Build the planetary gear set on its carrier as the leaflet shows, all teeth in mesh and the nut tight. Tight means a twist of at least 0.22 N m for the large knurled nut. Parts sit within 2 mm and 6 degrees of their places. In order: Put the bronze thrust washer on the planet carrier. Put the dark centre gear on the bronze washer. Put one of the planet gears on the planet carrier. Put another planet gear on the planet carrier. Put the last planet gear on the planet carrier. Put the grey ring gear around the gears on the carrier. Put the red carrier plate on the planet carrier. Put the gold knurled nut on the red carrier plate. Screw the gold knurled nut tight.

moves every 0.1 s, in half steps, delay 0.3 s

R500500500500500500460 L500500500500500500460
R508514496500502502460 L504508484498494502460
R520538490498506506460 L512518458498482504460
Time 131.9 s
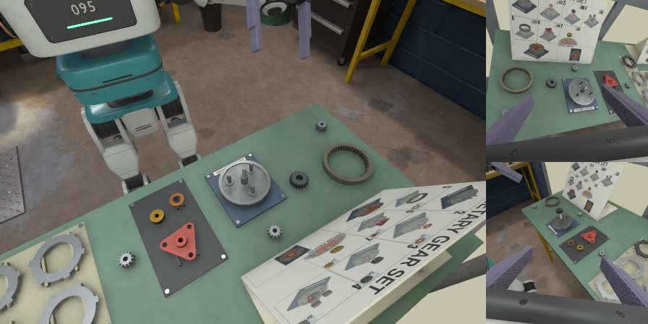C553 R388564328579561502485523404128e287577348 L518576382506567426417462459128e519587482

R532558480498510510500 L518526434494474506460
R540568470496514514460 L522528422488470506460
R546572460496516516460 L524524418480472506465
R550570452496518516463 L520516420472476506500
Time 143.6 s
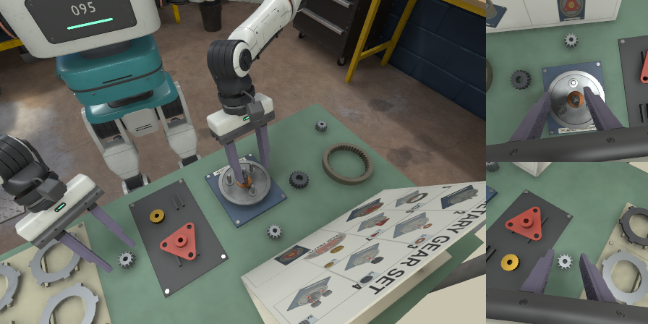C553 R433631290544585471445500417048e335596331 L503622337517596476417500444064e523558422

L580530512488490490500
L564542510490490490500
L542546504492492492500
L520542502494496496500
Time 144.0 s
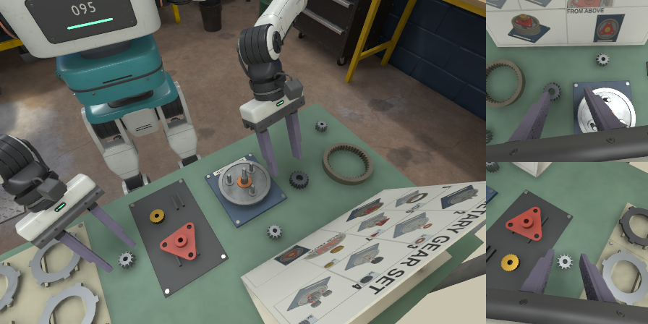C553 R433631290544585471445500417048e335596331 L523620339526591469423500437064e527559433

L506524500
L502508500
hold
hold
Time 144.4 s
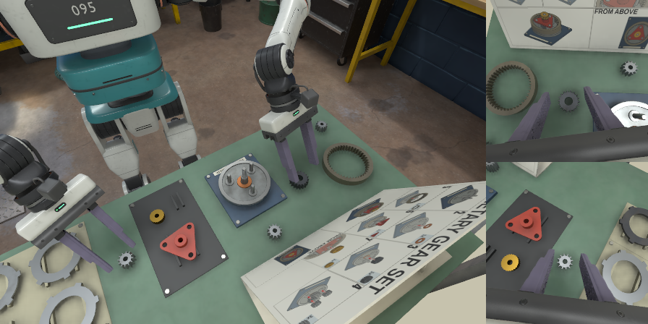C553 R433631290544585471445500417048e335596331 L533629341532588465426500432064e528563437

L498520500e500500498
L498538500e498506492
L500538498
L500530498
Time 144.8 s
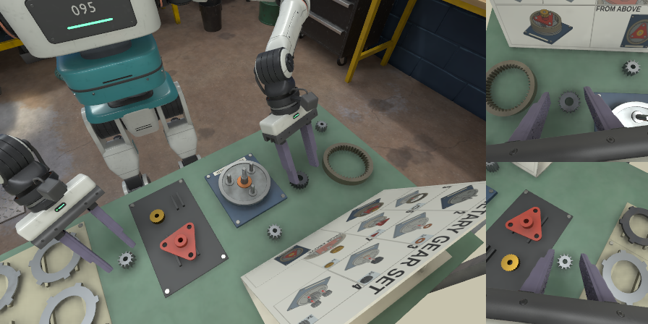C553 R433631290544585471445500417048e335596331 L534630341532588464426500432064e528564438

L500518500
hold
hold
hold
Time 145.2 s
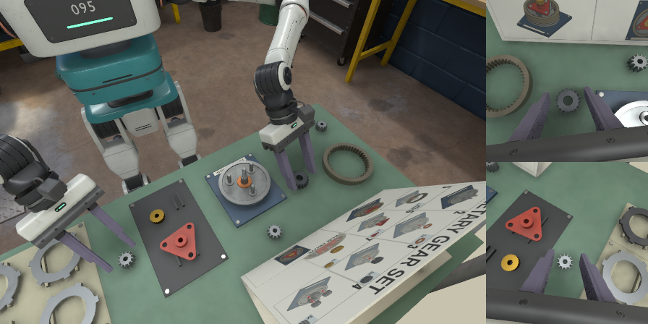C553 R434631290544585471445500417048e335596331 L533638340532588465426500432064e528566436

L500500500500500500460
L500500500500500498460
L500500500500500498460
L498500500500500500460
L500500500500500502490
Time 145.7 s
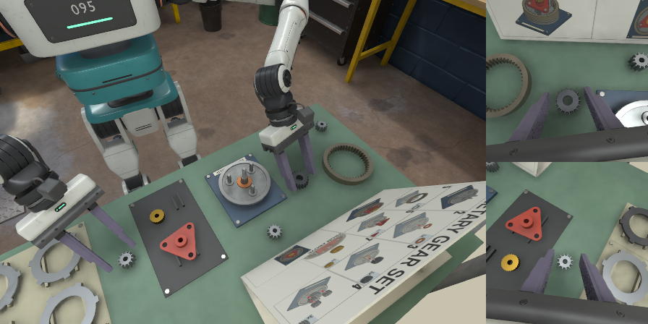C553 R433631290544585471445500417048e335596331 L534639340532588464426500432064e528566437

L500500500500500500490
L500500500500500500490
hold
hold
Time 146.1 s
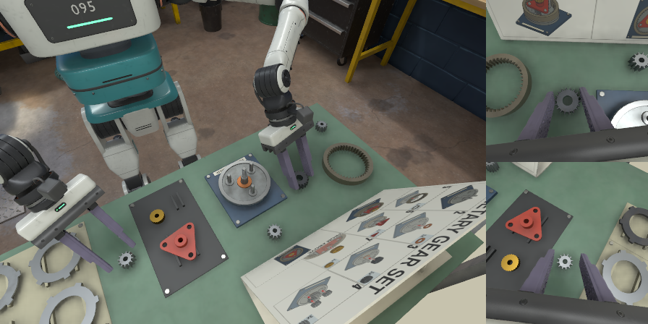C553 R433631290544585471445500417048e335596331 L534639340533588464426500432048e528566437

hold
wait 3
L486478498
L472456496500502500500
L456440492500506500500
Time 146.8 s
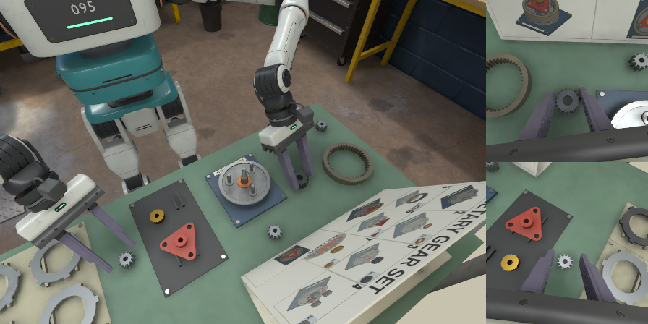C553 R433631290544585471445500417048e335596331 L534639340533588464426500432048e528566437

L444438492500510500500
L438434492500512500500
L432436492500510500500e494470480
L426440488500510500500
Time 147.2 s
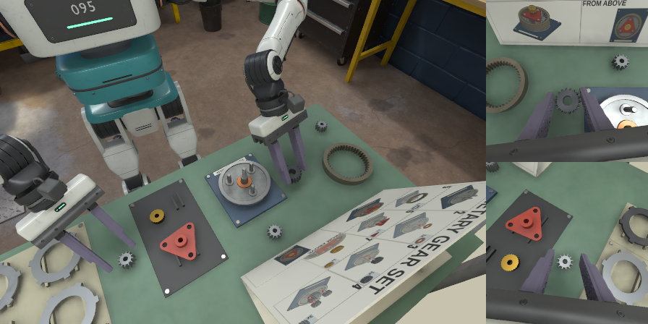C553 R433631290544585471445500417048e335596331 L528631340532588464425500434048e528564436

L426448488500510500500
L428462490500510500500
L434482492500510500500
L454506494
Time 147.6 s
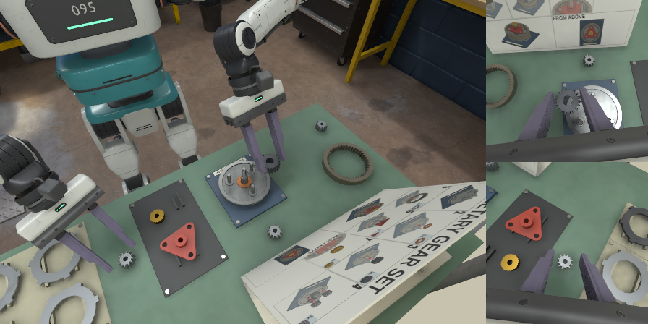C553 R433631290544585471445500417048e335596331 L513617338529587461420500441048e526558431

L476522496500504502500
L490520500
hold
hold
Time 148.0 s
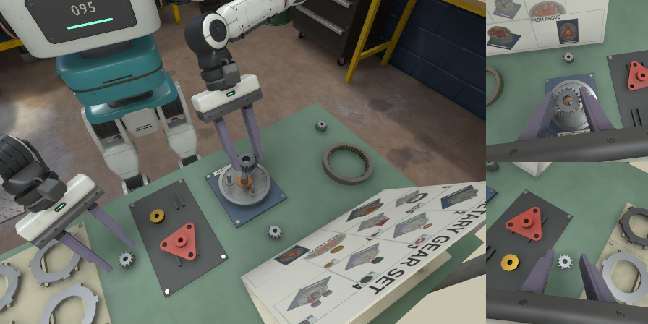C553 R433631290544585471445500417048e335596331 L498613336527587459416500446048e524556425

hold
L500510498
L500524498
L498532500
L498532502
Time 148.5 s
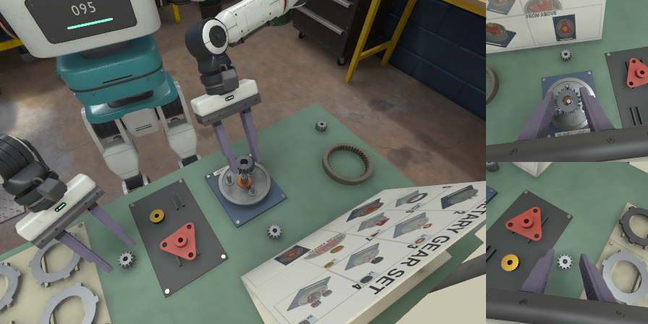C553 R434631290544585471445500417048e335596331 L498615336525588459415500447048e524557425

L500528500
L500522500e498502496
L500516500
L500514500
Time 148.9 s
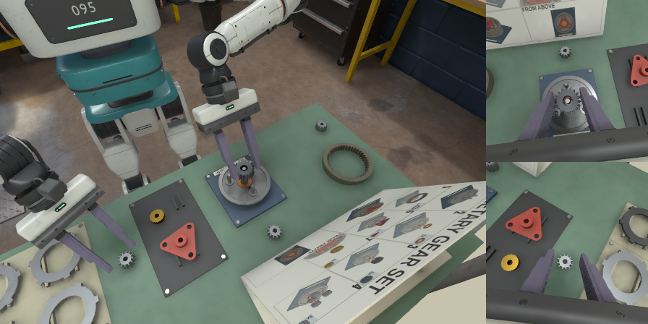C553 R433631290544585471445500417048e335596331 L498622336525588459415500447048e524560424

L500516502
L500516500
L500514500
L500512500
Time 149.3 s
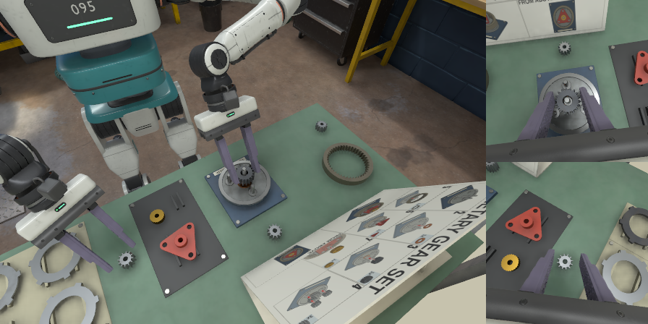C553 R433631290544585471445500417048e335596331 L498626336525588459415500447048e524561424

L500506500
hold
hold
L500500500500500498510
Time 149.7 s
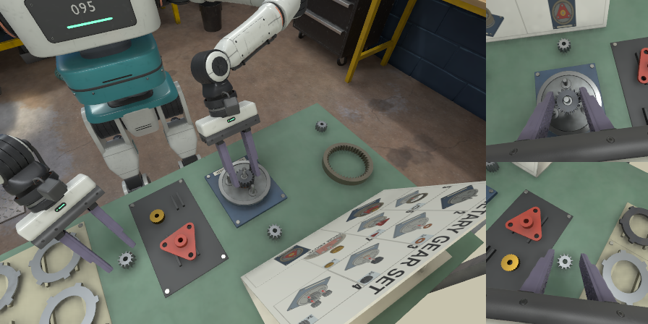C553 R433631290544585471445500417048e335596331 L498630336525588459415500447048e524562424

L500500500500500498508
hold
hold
hold
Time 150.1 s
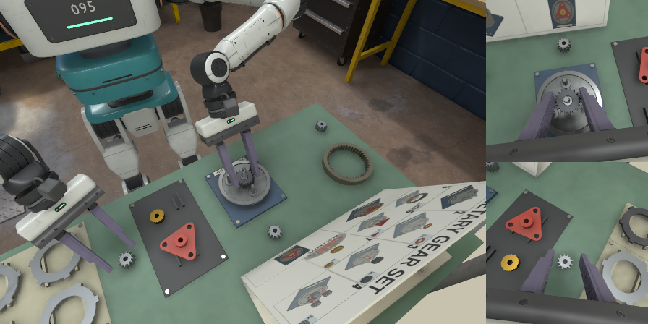C553 R433631290544585471445500417048e335596331 L498630335526587459415500447050e524563424

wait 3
R502520500 L500472500
R502538502 L502444502
R500540502 L516436516500498500500
R500530500 L534444532500494500500
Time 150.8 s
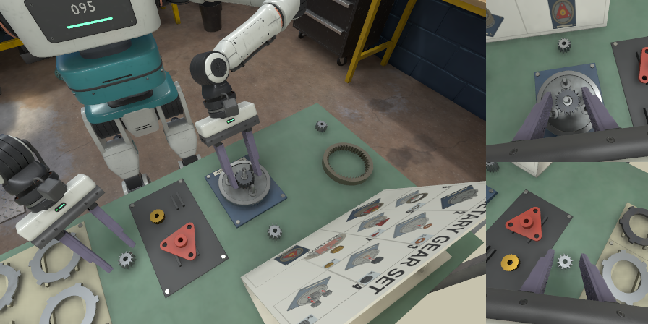C553 R433631290544585471445500417048e335596331 L498630335526587459415500447056e524563424

R500516500 L554466550500490500500
L570492564500488500500
L576506568500486500500e516502586
L576512568500486500500
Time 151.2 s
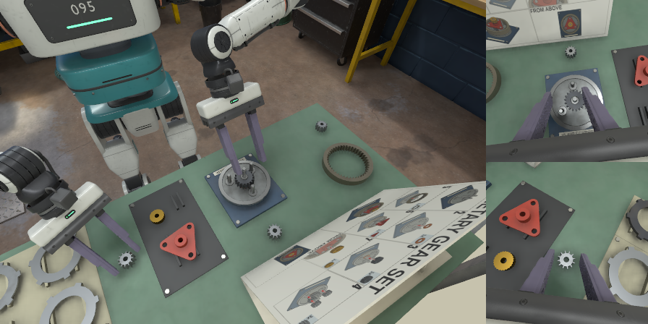C553 R434639290544585471445500417048e335599333 L501617339527587459416500445056e526558429

L574514568500486500500
L574518570502486500500
L576518570502486500500
L574520568500486500500
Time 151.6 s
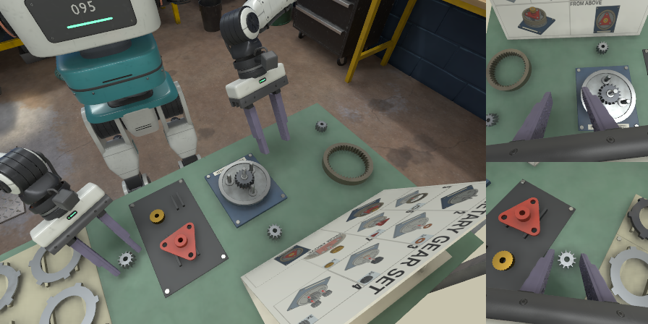C553 R434639290544585471445500417048e334599333 L518617354531587462422500437056e529559447

L574522568500486500500
L572526568502486500500
L572528566502486500500
L568528564500486500500
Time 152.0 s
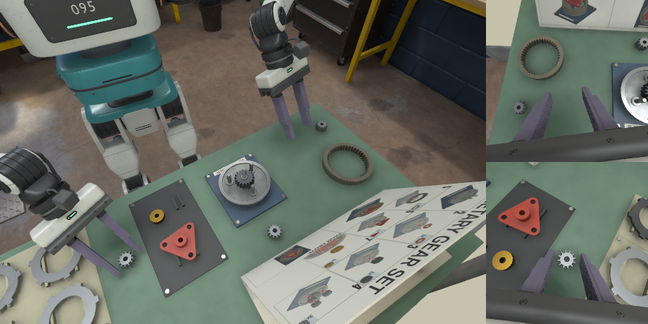C553 R434639290544585471445500417048e334599333 L534621369534587465429500429056e528562466

L556528554500488498500
L542528540500492498500
L524518520
hold
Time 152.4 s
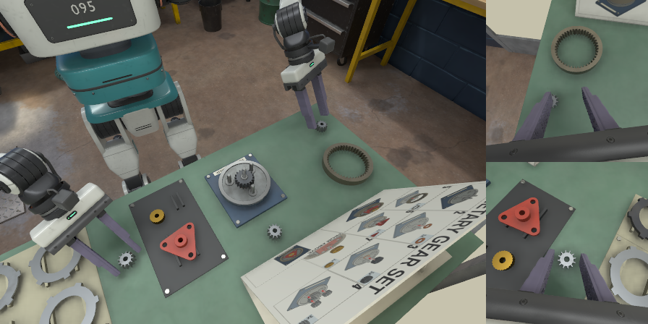C553 R434639290544585471445500417048e334599333 L550627384537588469437500422056e524563480

hold
hold
hold
R500500500500500500460
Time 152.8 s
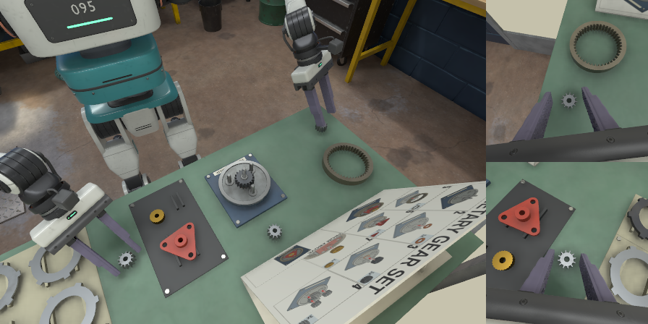C553 R434639290544585471445500417048e334599333 L556631389539587471440500420056e523563483

R500500500500500500460
R500500500500500500460
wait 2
R500500500500500500467
hold
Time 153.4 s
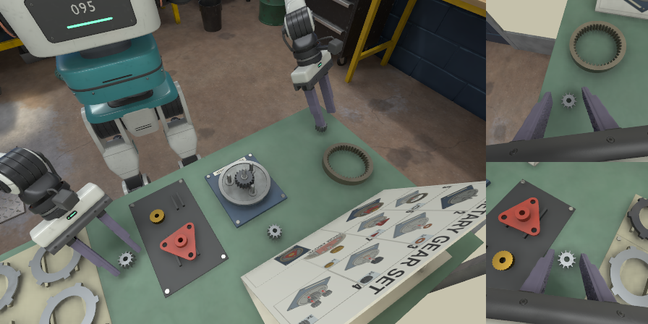C553 R434639290544585471445500417042e334599333 L556631389539587471440500420056e523563483

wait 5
R518486514500496500500
R536470530500492500500
R552462544500484500500
R564464554500478500500 L500500502
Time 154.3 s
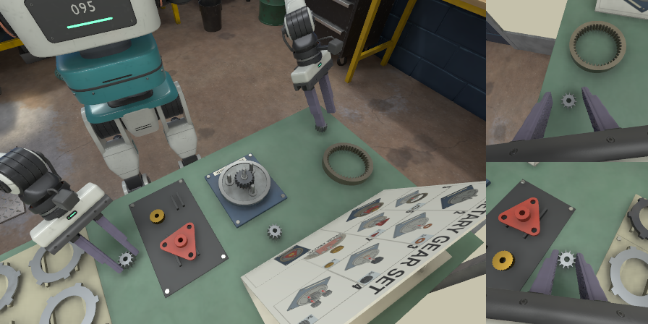C553 R434639291544585471445500417032e335599333 L556631389539587471440500420056e523563483

R570466560500476500500
R572468562500476498500
R572468562500474498500
R572472564500474500500
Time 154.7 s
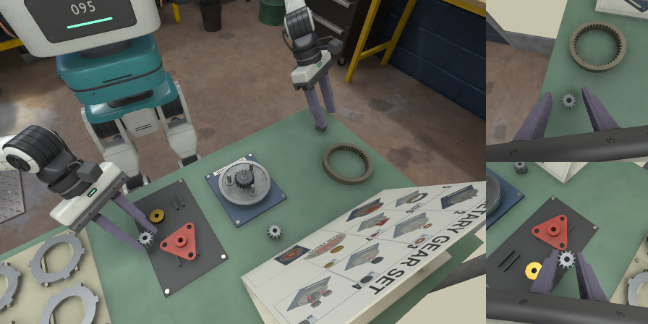C553 R447631301547585477457500410032e343597331 L556631389539587471440500420056e523563483

R574472564500474500500
R574474564500474498500
R574478564500474498500
R572482562500476500500
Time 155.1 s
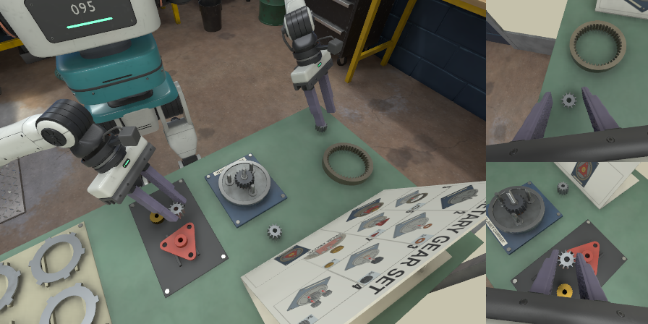C553 R463625316551585487475500403032e356593331 L556631390539587471440500420056e523563484

R568488560500478500500
R560494554500480498500
R546506540500486498500
R530514526500492500500
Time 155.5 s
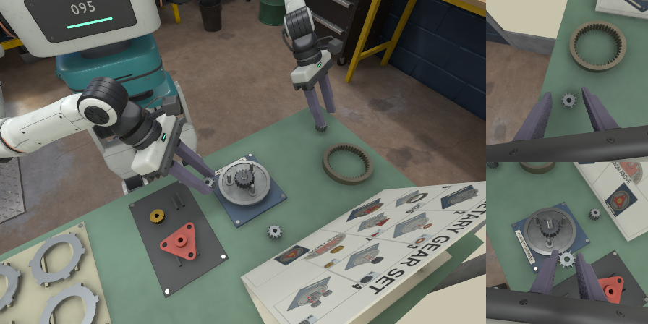C553 R479620330553585497494500400032e371589334 L556631390539587471440500420056e523563483

R514512512500496498500
hold
hold
hold
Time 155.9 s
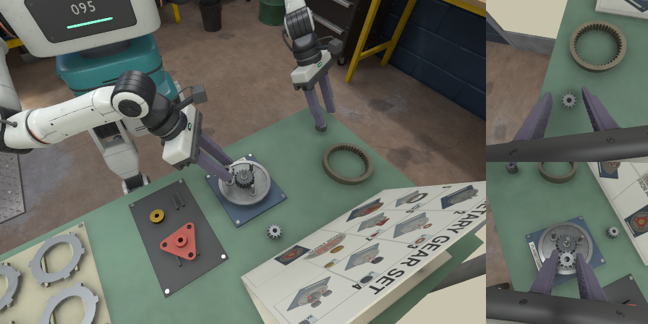C553 R488622338553585502504500400032e380587338 L556631390539587471440500420056e523563484

R500502502
R500504502
R500508500
R500512500500498502500
R500514500
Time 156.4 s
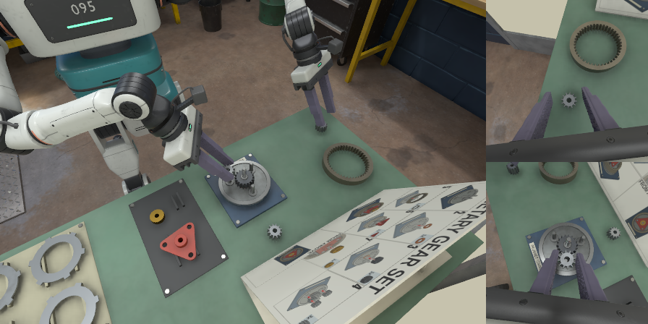C553 R488622338554584502504500400032e380588338 L556631390539587471440500420056e523563484

R500516500
R500518500
R500520500e498518506
R500520500
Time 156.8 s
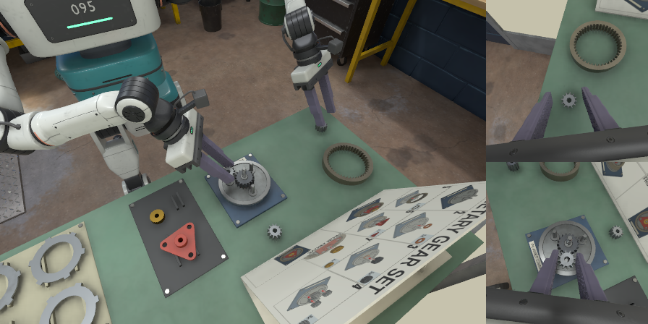C553 R488625338553585503505500400032e380588338 L556631390539587471440500420056e523563484

R500518500
hold
hold
R500500500
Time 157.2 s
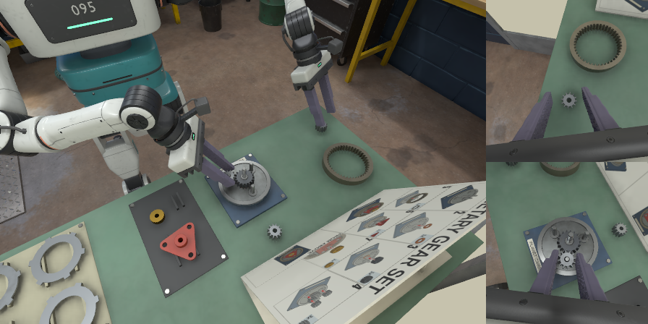C553 R488629338553585503505500400032e380591339 L556631390539587471440500420056e523564484

hold
R500500500500500500510
R500500500500500500508
hold
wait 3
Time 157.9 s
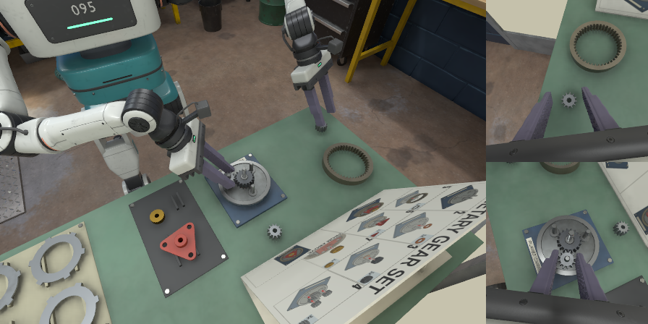C553 R488631338553585503505500400032e380592339 L556631390539587471440500420056e523564484

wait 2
R494476498 L500520498500500500492
R484452498500504500500 L500538498
R456452494500514500500 L500540498
R428462490500522500500 L500530498
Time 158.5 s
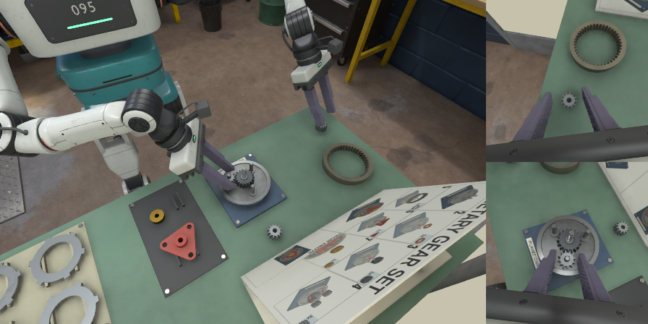C553 R488630338553585503505500400040e380592339 L556632389539587471440500420056e523564484

R412472486500526502500 L498516500
R406480486502530502500
R404486488502530502500
R402488488502530504500e438512490
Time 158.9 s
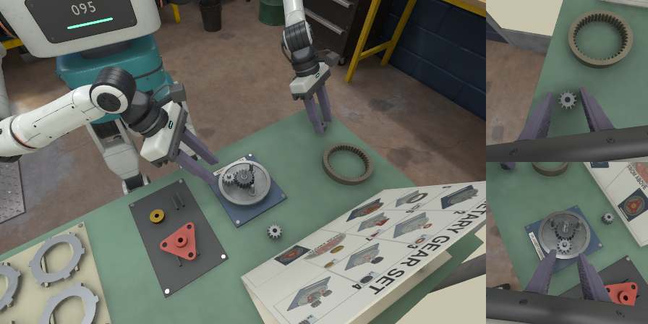C553 R476620336553585496493500400040e373590335 L556639389539587471440500420048e523564482

R402490486500530504500
R404494488500528504500
R404494486502528504500
R406496488502528504500
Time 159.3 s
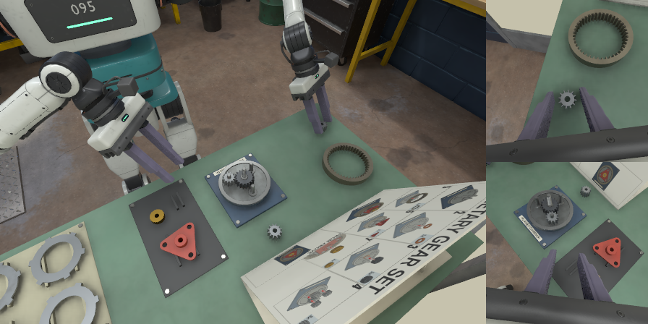C553 R458617334550585486473500404040e357593331 L556640389539587471440500420048e523564482

R420498490502522502500
R436498492502516502500
R464500496
R490500500500502502500
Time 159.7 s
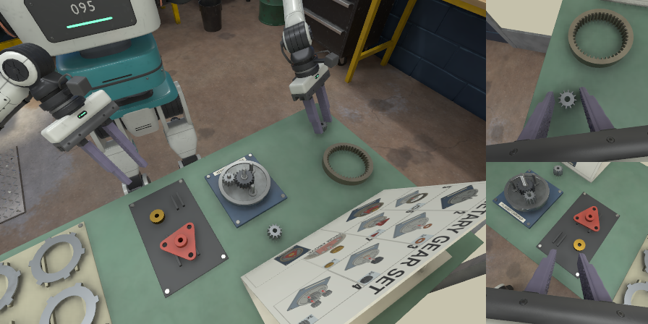C553 R434615331545586475451500413040e343594330 L556640389539587471440500420048e523564482

hold
R500500500
L500500500500500500460
L500500500500500500460
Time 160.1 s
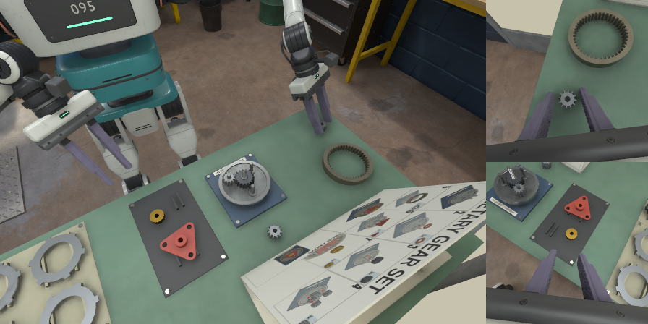C553 R428615330543586473446500416040e336594330 L556640389539587471440500420048e523564482

L500500500500500500460
hold
hold
L500500500500500500467
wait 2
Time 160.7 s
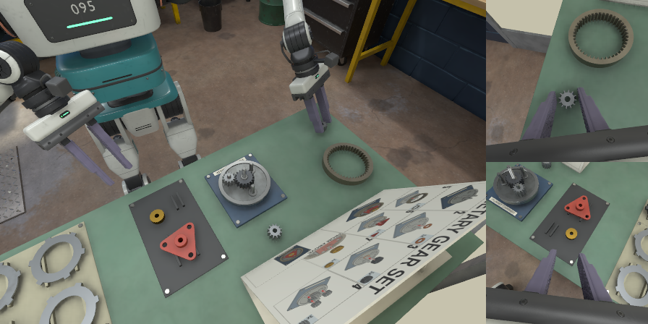C553 R428615330542587473446500416040e337594330 L556640389539587471440500420033e523564482

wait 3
L484486480500502500500
L464470458500504500500
L448462440500508500500
L438464428500514500500
Re500502500 L432466424500514500500e518492432
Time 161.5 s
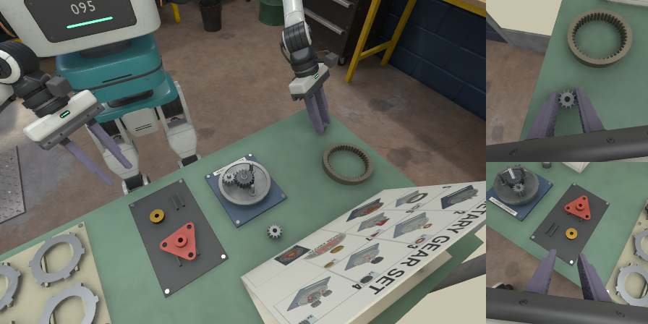C553 R428615330542587473446500416040e337594330 L555638388539587470439500420032e524564481

L430468420500514500500
L432468420500516500500
L430474420500516502500
L430474420498514500500
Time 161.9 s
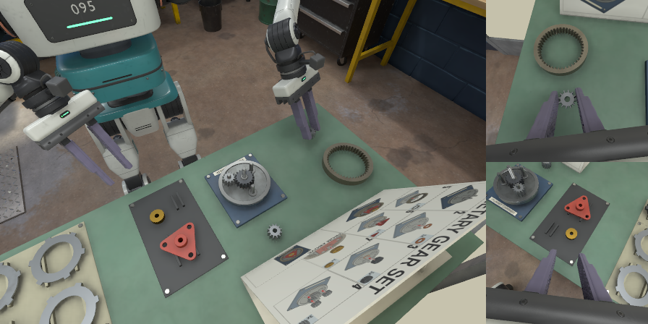C553 R428615330542587473446500416040e337594330 L541631373536587467433500426032e528563468

L430476420498514500500e496482414
L428478418500514500500
L430482418500514500500
L432488424498514500500
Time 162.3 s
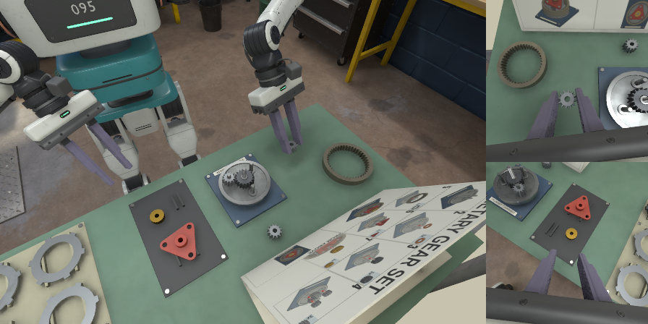C553 R428615330542587473446500416040e337594330 L526624355532587464425500434032e529562450

L438494432498514500500
L452506448498510500500
L468516464
L486512482500502500500
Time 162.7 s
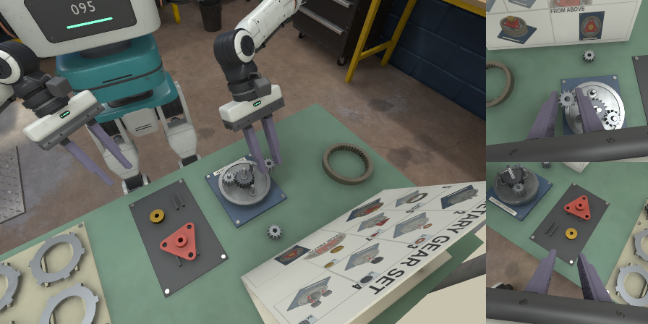C553 R428615330542587473446500416040e337594330 L510620337528587461418500442032e526559430

L496504496500502500500
hold
hold
L500502500
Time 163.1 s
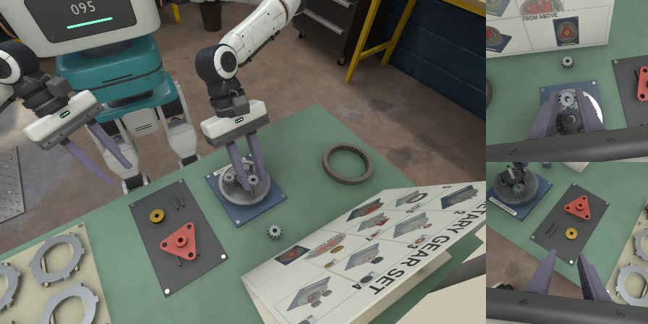C553 R428615330542587473446500416040e337594330 L503623328526587459416500446032e523560421

L500504500
L500508500
L500512500
L500514500
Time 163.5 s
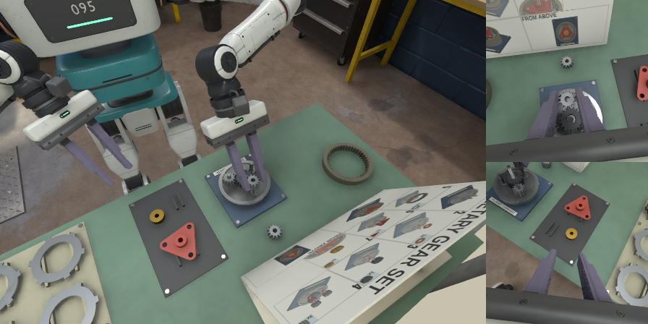C553 R428615330542587473446500416040e337594330 L502623328526587459415500447032e523560421

L500516500
L500518500
L500518500
L500518500
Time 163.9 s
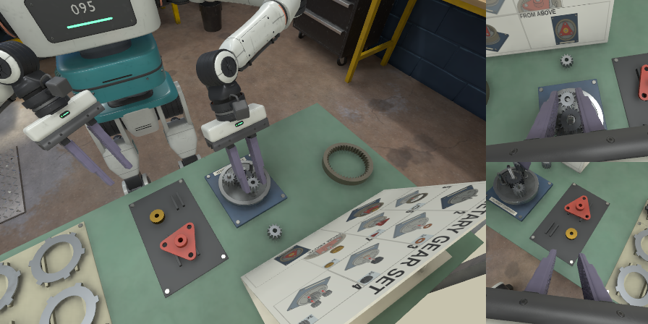C553 R428615330542587473446500416040e337594330 L502625328526587459415500447032e523561421

L500518500e500502498
L500512500e500500498
Le498498500
hold
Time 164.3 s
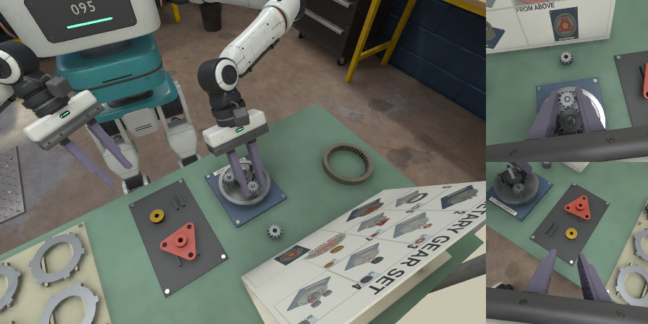C553 R428615330542587473446500416040e337594330 L502629328526587459415500447032e523563420

hold
L500500500500500500510
L500500500500500500508
hold
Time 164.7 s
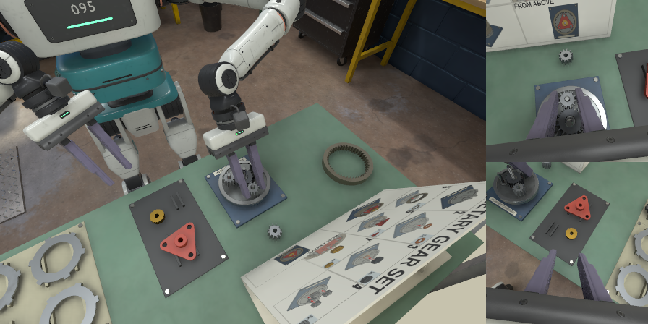C553 R428615330542587473446500416040e337594330 L502631328526587459415500447032e523563420

hold
hold
hold
hold
hold
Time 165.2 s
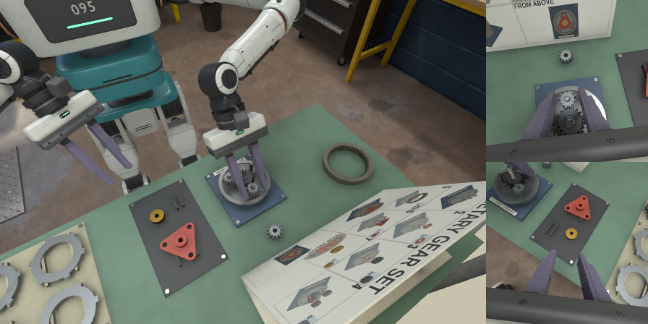C553 R428615330542587473446500416040e337594330 L502631328526587459416500447040e523563420

L502476498500500500508
L504454492500502500500
L512458478498512500500
L518476464498524500500
L522492456498532500500
L522502456496532498500
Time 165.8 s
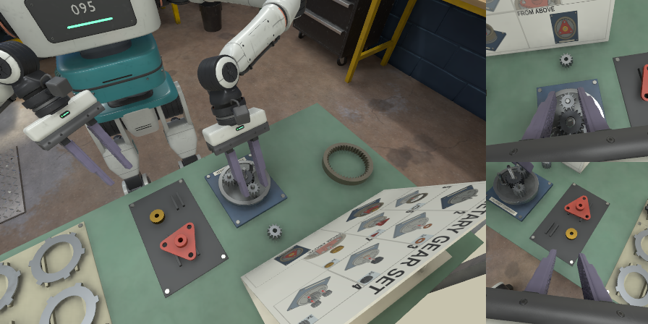C553 R428615330542587473446500416040e337594330 L503626327526587458415500447040e523561420

L522510456494532498500
L522514456496532500500
L522518458496532500500
L520520460494532498500
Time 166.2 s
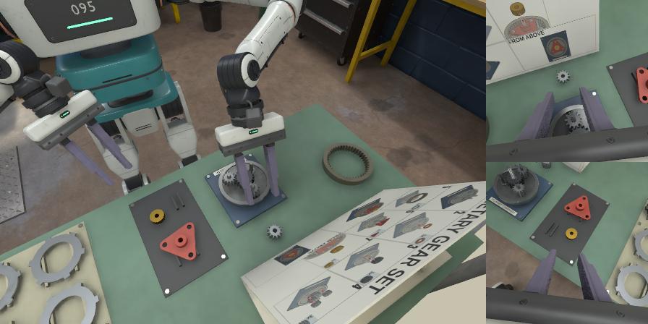C553 R428615330542587473446500416040e337594330 L507623318517586452406500466048e523561421

L518526468494526498500
L512528474496518498500
L506518486
L502506496500502500500
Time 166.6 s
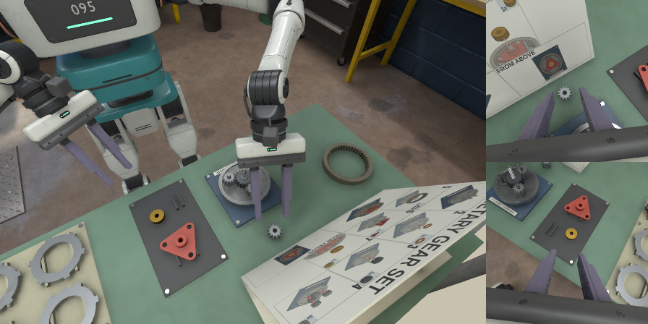C553 R428615330542587473446500416040e337594330 L512627309505585447400500491048e522565419

hold
hold
L500520500
L500538500
